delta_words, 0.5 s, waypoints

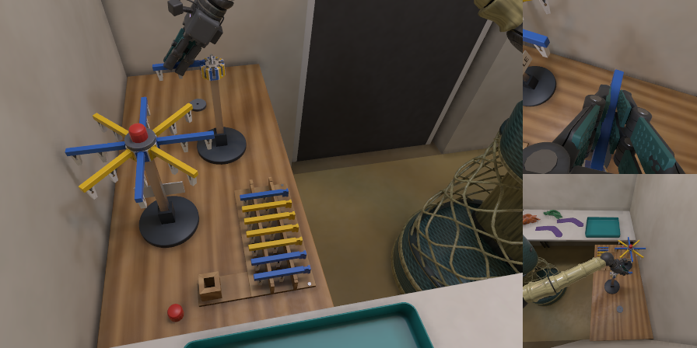R -203 476 755, -60 79 -11, -18 1 98, 11. Base. Camera 1497, 0 76 65, 100 0 0

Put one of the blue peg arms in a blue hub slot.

R right 1 down 10 tipaway 0 close 11 B500500500
